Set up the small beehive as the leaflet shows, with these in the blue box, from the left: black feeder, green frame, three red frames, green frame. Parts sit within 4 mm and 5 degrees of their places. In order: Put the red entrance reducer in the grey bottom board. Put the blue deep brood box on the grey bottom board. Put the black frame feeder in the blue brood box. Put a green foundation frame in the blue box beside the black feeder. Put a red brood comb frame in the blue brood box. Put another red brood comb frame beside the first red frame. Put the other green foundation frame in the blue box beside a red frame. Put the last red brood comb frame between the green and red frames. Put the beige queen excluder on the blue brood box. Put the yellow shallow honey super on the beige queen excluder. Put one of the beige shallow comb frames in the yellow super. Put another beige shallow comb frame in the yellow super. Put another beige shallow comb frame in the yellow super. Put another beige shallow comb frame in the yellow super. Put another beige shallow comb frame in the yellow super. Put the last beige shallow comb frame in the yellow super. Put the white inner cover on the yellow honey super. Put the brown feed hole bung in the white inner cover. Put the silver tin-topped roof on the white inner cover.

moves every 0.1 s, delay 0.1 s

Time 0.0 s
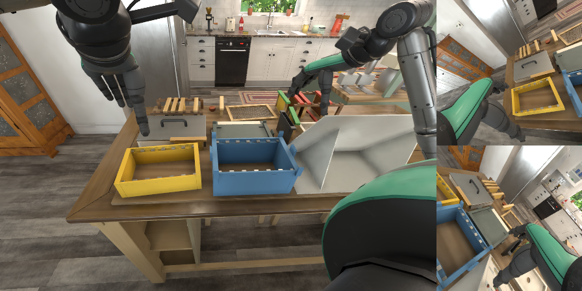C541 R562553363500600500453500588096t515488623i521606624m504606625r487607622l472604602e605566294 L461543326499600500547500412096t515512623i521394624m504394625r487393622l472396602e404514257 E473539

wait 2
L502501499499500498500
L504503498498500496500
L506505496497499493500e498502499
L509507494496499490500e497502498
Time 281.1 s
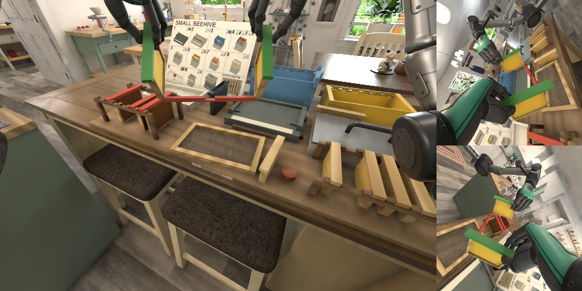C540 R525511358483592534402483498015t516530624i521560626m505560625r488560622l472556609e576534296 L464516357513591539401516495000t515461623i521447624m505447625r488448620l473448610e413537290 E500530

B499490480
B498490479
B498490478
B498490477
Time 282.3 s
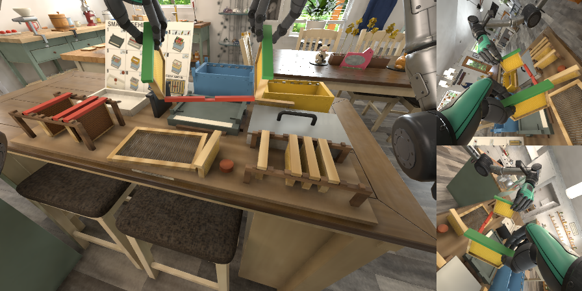C540 R525511358483592534402483498015t516530624i521560626m505560625r488560622l472556609e576534296 L464516357513591539401516495000t515461623i521447624m505447625r488448620l473448610e413537290 E500530

B498489476
B498489476
B498489476
B499490477
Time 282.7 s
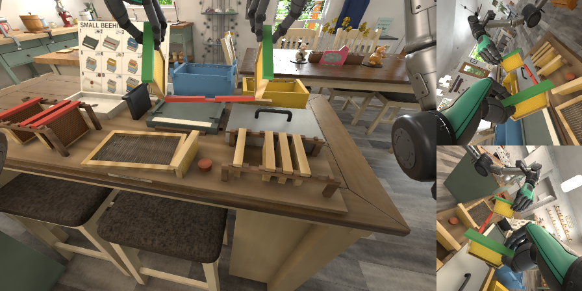C540 R525512358483592534402483498015t515530624i521560626m504560625r488560622l472556609e576534296 L464516357513591539401516495000t515461623i521447624m505447625r488448620l473448610e413537290 E500530

B499490478
B498490479
B498491480
B499491481
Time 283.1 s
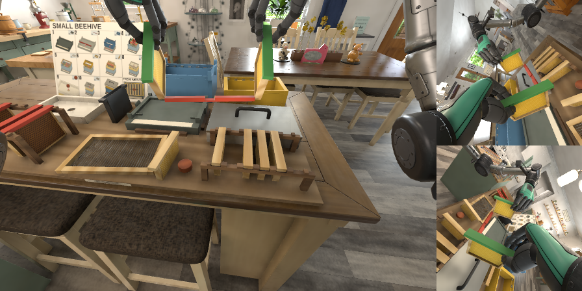C540 R525512358483592534402483498015t515530624i521560626m504560625r488560622l472556609e576534296 L464516357513591539401516495000t515461623i521447624m505447625r488448620l473448610e413537290 E500530

B499491482
B499492483
B499493484
B499494486
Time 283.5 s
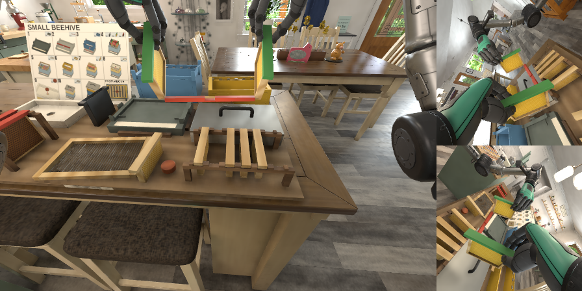C540 R525512358483592534402483498015t515530624i521560626m504560625r488560622l472556609e576534296 L464516357513591539401516495000t515461623i521447624m505447625r488448620l473448610e413537290 E500530

B499494487
B499494488
B499495490
B499496491
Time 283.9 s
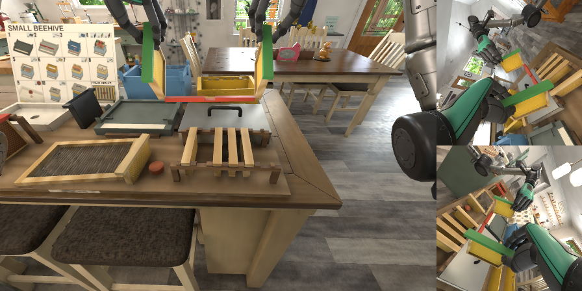C540 R525512358483592534402483498015t515530624i521560626m504560625r488560622l472556609e576534296 L464516357513591539401516495000t515461623i521447624m505447625r488448620l473448610e413537290 E500530

B499497493
B500498495
B500498496
hold
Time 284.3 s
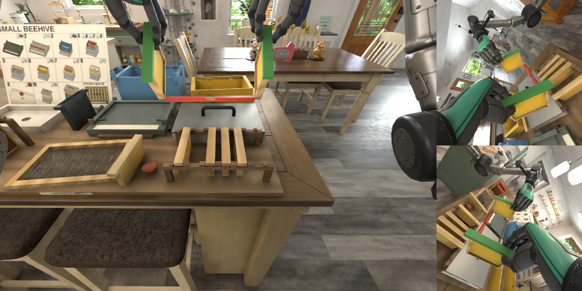C540 R525511358483592534402483498015t515530624i521560626m504560625r488560622l472556609e576534296 L464516357513591539401516495000t515461623i521447624m505447625r488448620l473448610e413537290 E500530

hold
hold
hold
hold
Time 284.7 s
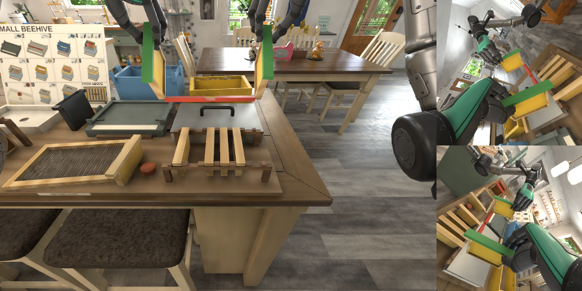C540 R525511358483592534402483498015t515530624i521560626m504560625r488560622l472556609e576534296 L464516357513591539401516495000t515461623i521447624m505447625r488448620l473448610e413537290 E500530

hold
R501502503 L501502503
R502505506 L502505507
R503509510 L503509510
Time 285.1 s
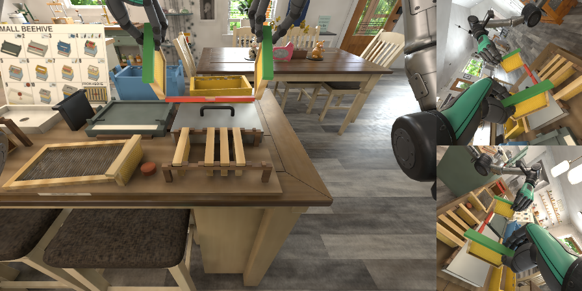C540 R525513359483592534402483498015t515530624i521560626m504560625r488560622l472556609e576534296 L465517358513591539401516495000t515461623i521447624m505447625r488448620l473448610e413537290 E500530

R504511513 L504511512
R504512514 L505512514
R504512514 L505511514
R504512514 L504511514
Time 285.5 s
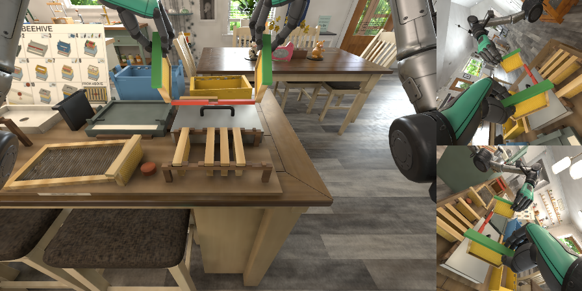C540 R527518365483593534402483498015t515530624i521560626m504560625r488560622l472556609e575535296 L466523364513591538401516495000t515461623i521447624m505447625r488448620l473448610e416538291 E500530

R504511514 L504512514
R504512513 L504513513
R503514511 L504514511
R502516508 L503516508
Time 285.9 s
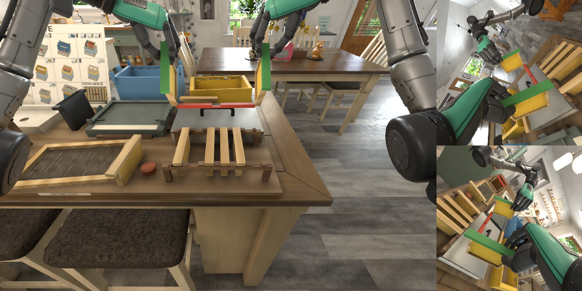C540 R529524371483593534402482498015t515530624i521560626m504560625r488560622l472556609e574535296 L468528370513591538401516495000t515461623i521447624m505447625r488448620l473448610e418539292 E500530

R502517505 L502517505
R501517503 L501517503i500510496m500509495
R500516501 L500516501
R500513500 L500514500
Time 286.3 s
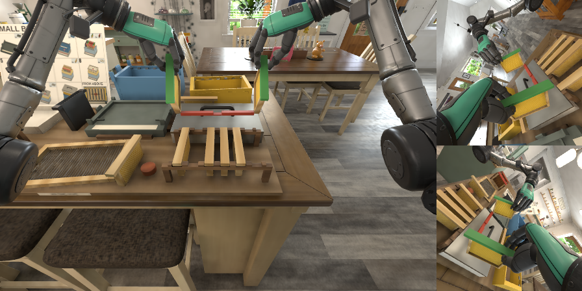C540 R529531373483592534402482498015t515530624i521560626m504560625r488560622l472556609e575540296 L468536372513591539401516495000t515461623i522447624m504447625r488448620l473448610e418544292 E500530

R500510500 L500510500i499508497
R500506500 L500506500
R500504500 L500504500
hold
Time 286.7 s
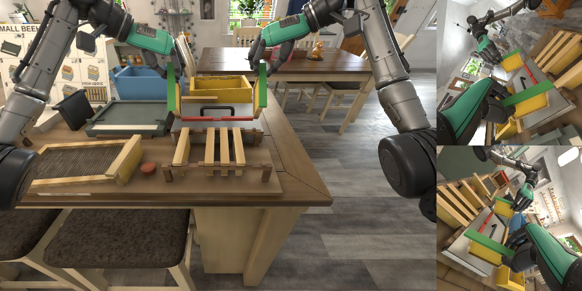C540 R529535373483592534402482498015t515530624i521560626m504560625r488560622l472556609e576543296 L468540372513591539401516495000t516461623i522446625m504447625r488448620l473448610e417546291 E500530

R500500499
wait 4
R500499500
R501499500
hold
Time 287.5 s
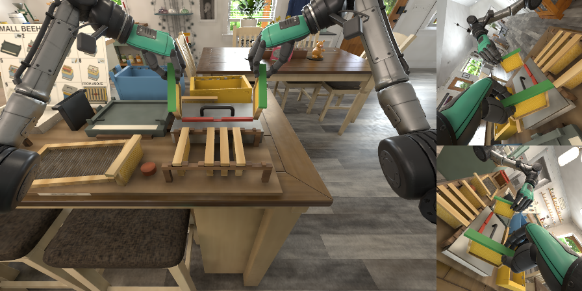C540 R529535373483592534402482498015t515530624i521560626m504560625r488560622l472556609e576543295 L468540372513591539401516495000t516461623i522446625m504447625r488448620l473448610e417546291 E500530

hold
hold
R500501499 L500501499i498510496
R500502499 L500502499
R500503500 L500503500
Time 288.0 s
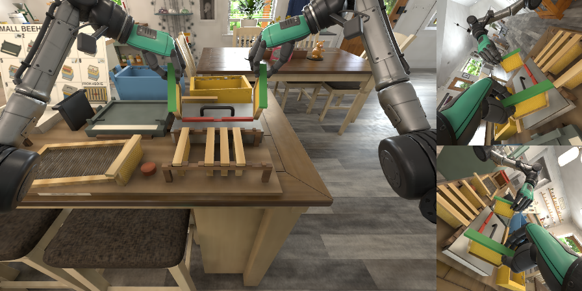C540 R529535373483592534402482498015t515530624i521560626m504560625r488560622l472556609e576543295 L468540372513591539401516495000t516461623i521446625m504447625r488448620l473448610e417547291 E500530

R500503500 L500503500
R500503499
R499502499 L500502499
R499502500
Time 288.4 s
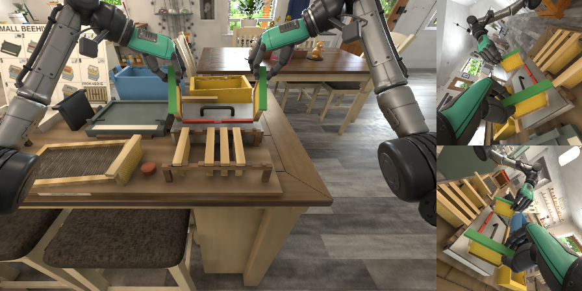C540 R529537373483592534402482498015t515530624i521560626m504560625r488560622l472556609e576544295 L468541372513591539401516495000t516461623i521446625m504447625r488448620l473448610e417547291 E500530

L500501500
hold
R500499499
R502499499 L499499499
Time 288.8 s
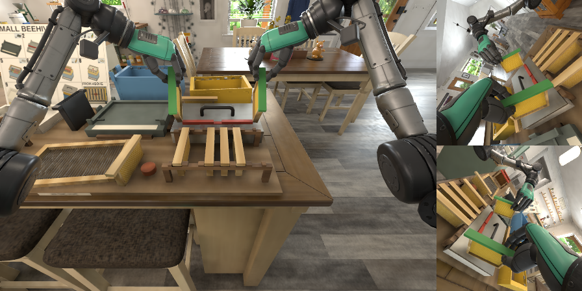C540 R529537373483592534402482498015t515530624i521560626m504560625r488560622l472556609e576545295 L468542372513591539401516495000t516461623i521446625m504447625r488448620l473448610e417548291 E500530

R503499499 L498499499
R504499500 L497499499
R504499500 L495499500
R505499499 L494499500
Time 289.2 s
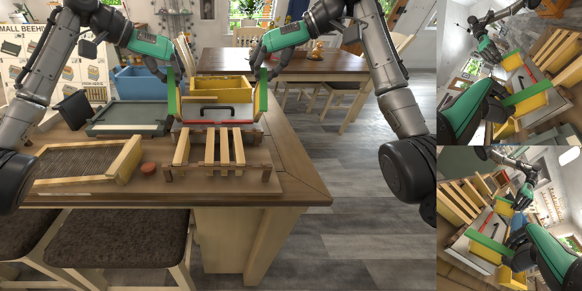C540 R531537373483592534402482498015t515530624i521560626m504560625r488560622l472556609e577545295 L467542372513591539401516495000t516460623i521446625m504447625r488449620l473448610e416548290 E500530

R506499499 L494499499t504479491i499511496
R506499500t501522493m500496499 L494499499
R505498500 L495498499
R505495499 L495495500i500513495m500508496
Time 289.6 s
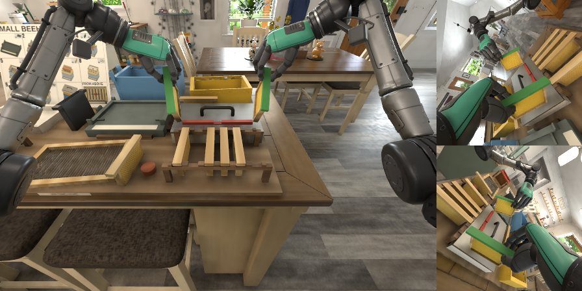C540 R533537373482592534402482498015t516530624i521560626m504560625r488559621l472556609e578544295 L465542372513591539401516495000t516460623i521445625m504447624r488449620l473448610e415548290 E500530

R505493499 L495492500
R504489499 L496488499
R503485500500500499500 L498485499t503479491i498511495
R502481500 L499482499
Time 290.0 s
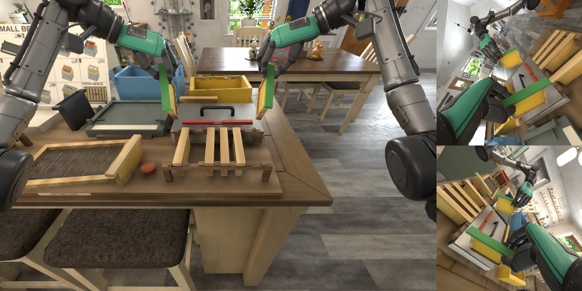C540 R535534373482592534402482498015t516530625i521560626m504560625r488559621l472556609e578541295 L463538372513591539401516495000t516460623i523446625m504447624r488449620l473448610e416545291 E500530

R501480499 L499480500
R500481499 L499481500
R500485500 L500485499500500501500i499513495
R500490500 L500490499
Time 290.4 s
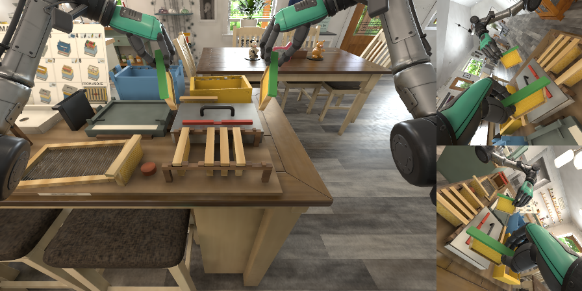C540 R535526373483592534402483498015t516530625i521560626m504560625r488559621l472556609e576534296 L462530372513591538401516495000t516460623i521445625m504447624r488449620l473448610e417539292 E500530

R500494499 L500494500
hold
R500499500t500522492m500496498r500498499
L500499499
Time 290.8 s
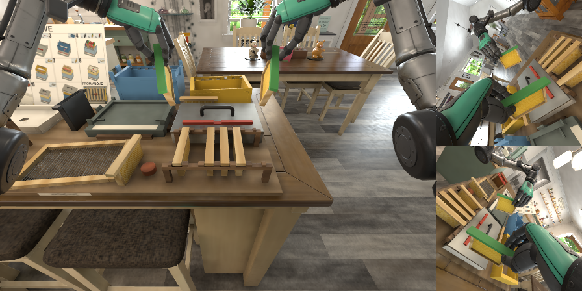C540 R535524373483592534402483498015t516530625i521560626m504560625r488559621l472556609e576533296 L462528372512591538401515495000t516460623i521446625m504447624r488449620l473448610e418538292 E500530

hold
hold
hold
R500497499 L500497499
R500491498e498492498 L500491499e502492499
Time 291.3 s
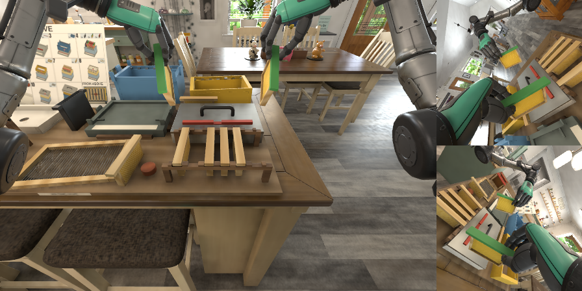C540 R535524373483592534402483498014t516531624i521560626m504560625r487560621l472556609e576533296 L462528372512591539401515495000t516460623i521446625m504447624r488449620l473448610e418538292 E500530

R500483497501500500500e496483496 L500483498501500500500e506485497
R500475497e494474494 L500476497e508477495
R500473497e492468494 L500473497e509473496
R501474499t499521493i499486495e492468495 L500474499t502479491r500499500e509472496
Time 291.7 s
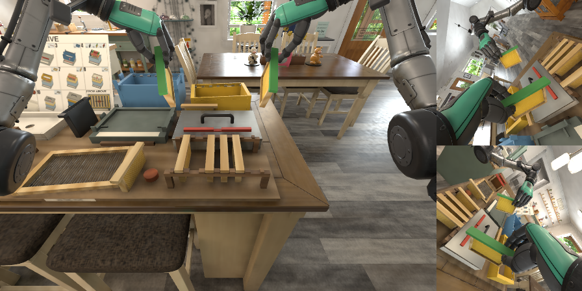C538 R535523376483592535402483497014t516531624i521560626m504560625r487560621l472556609e573530297 L462527375513591539401516495000t516460623i521446625m504447624r488449620l473448610e421536294 E500530

R500477501e493471495 L500478500e508475496
R500482501e495475495 L500482501e506478496
R500482500e496475495 L500483501e505478496
R500482500e495475495 L500482500e505478496
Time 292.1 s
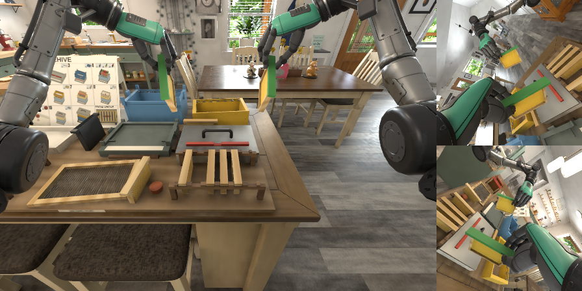C536 R535523379483592534402483497015t515531624i521560626m504560625r487560621l472556609e571528299 L462528379513591539401516495000t516460623i521446625m504447625r488449620l473448610e424535297 E500530

R501482500e495476495 L500482499e505479496
R501483499e496477495 L500484499e505480496
R500480500e495472495 L501481500e506476496
R500480501e495470495 L501480501e506474496
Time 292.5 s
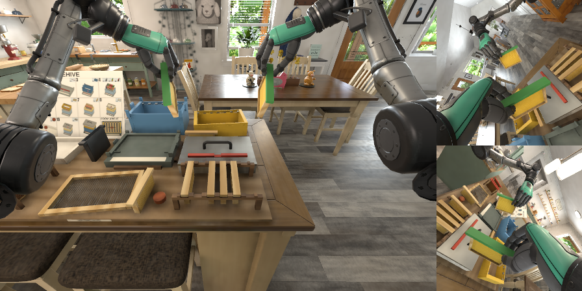C534 R535525383483592535402482497015t515531624i521560626m504560625r487560621l472556609e568525300 L462529382512591539401516495000t516460623i521446625m504447625r488449620l473448610e426535299 E500530

R501481500e495471495 L500481500e506475497
R501481500e495471495 L500482500r500498501e506476497
R500484501e495474496 L500484500e505478497
R500491501e496483497 L499491501500500500500e504485498
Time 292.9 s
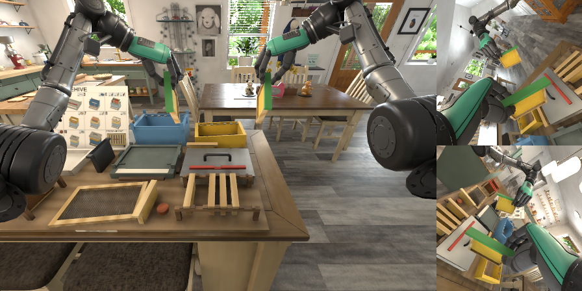C533 R535527387483592534402482497015t515531624i521560626m504560625r487560621l472556609e566524301 L463532386513591539401515496000t516460623i521446625m504447625r488449620l473448610e429535300 E500530

Le502494500
L500502501499500500500
hold
R500497500 L501496500
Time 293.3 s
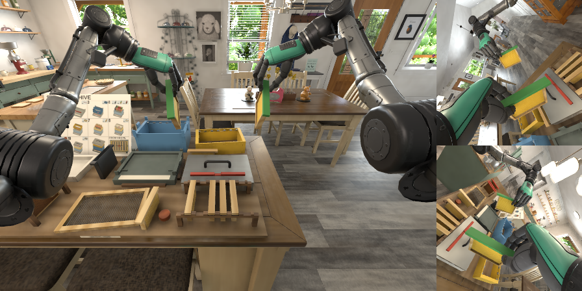C532 R535530388483592534402482497015t515531624i521560626m504560625r487560621l472556609e566526302 L462534387513591538401516495000t516460623i521446625m504447625r488449620l473448610e429537301 E500530

hold
B500501500
B502509500
R499499500499500500500 B505523499
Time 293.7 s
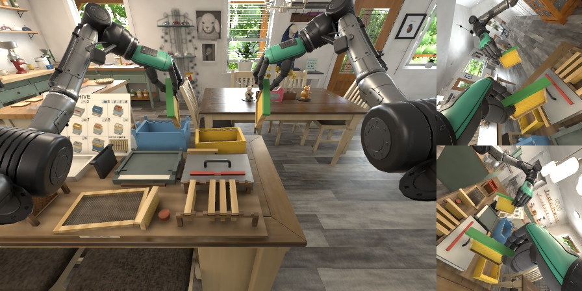C532 R535529388483592535402482497015t515531624i521560626m504560625r487560621l472556609e564526303 L462534387512591539401515495000t516460623i521446625m504447625r488449620l473448610e428537301 E500530

Rt500522492r501498500 B508537498
Lt501480491i499514494 B510547499
B512554499
B512556498
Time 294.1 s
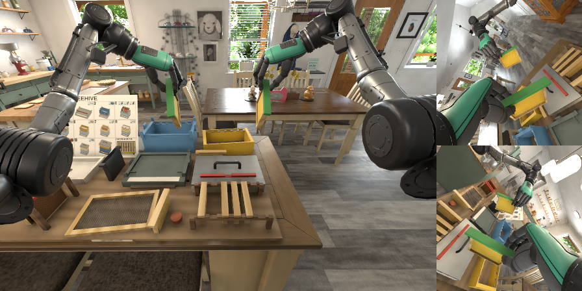C532 R535529388482593534402482498015t514531624i521560626m504561625r488561622l472556609e562525303 L462534387512591539401515495000t515460623i522446625m504447625r488448620l473448610e426537302 E500530

Rr500496499 B511553498
B510546499
B508536499
B505522499
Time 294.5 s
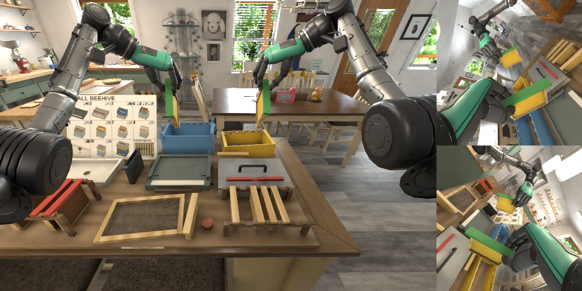C532 R535529388483593534402483497015t514531624i521560626m504561625r488560622l472556609e565524302 L463534387513591539401516495000t515460623i522446625m504447625r488448620l473448610e429536301 E500530

hold
hold
hold
hold
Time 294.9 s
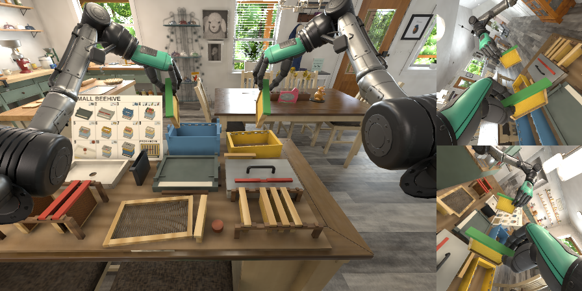C532 R535529388483593534402482498015t514531624i521560626m504561625r488560622l472556609e565524302 L462534387513591539401516496000t515460623i522446625m504447625r488448620l473448610e429536301 E500530

hold
hold
hold
R502499499
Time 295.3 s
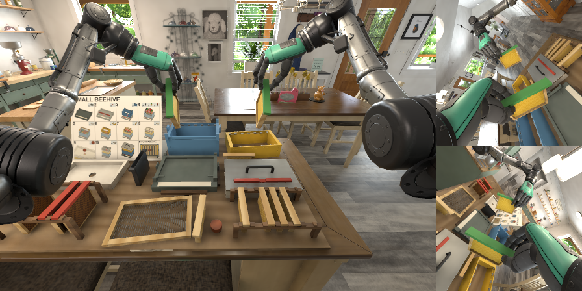C532 R535529388483593534402483497015t514531624i521560626m504561625r488560622l472556609e566524302 L463534387513591539401516495000t515460623i522446625m504447625r488448620l473448610e430536301 E500530

Rt502522492r501495498
hold
R499502497499500500500 L499501498500499500500
R496510492497499499500r500497499 L496506495498495499500
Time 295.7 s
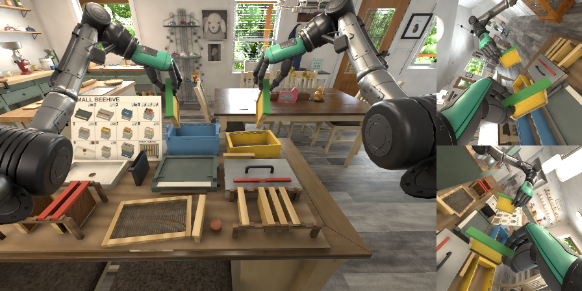C532 R535529388483593534402482498015t515531624i521560626m504560625r488560622l472556609e565526302 L463534387512591539401515495000t515460623i522446625m504447625r488448620l473448610e429537301 E500530

R496519486494499499500 L494512491497491497500
R496526480492499499500e514537500 L493517487496488496500
R496530475491499499500e518538498 L492520484495487496500
R494532473490498498500e513535496 L492520483495486496500
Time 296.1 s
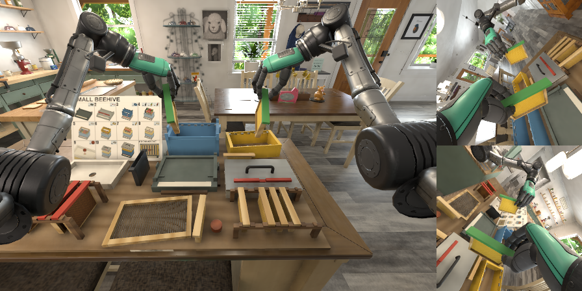C532 R534538381484595525401484498014t515531624i521560626m504560625r488560622l472556609e571541302 L460540382511593536404519480000t515460623i522446625m504447625r488448620l473448610e423552298 E500530

R494532474489498498500 L492520483495485495500
R494533475489498499500 L491521483494485495500t503479491
R494531475490498499500e510527492 L491520484494486496500
R495532475490499498500e516522490 L492521484495486496500
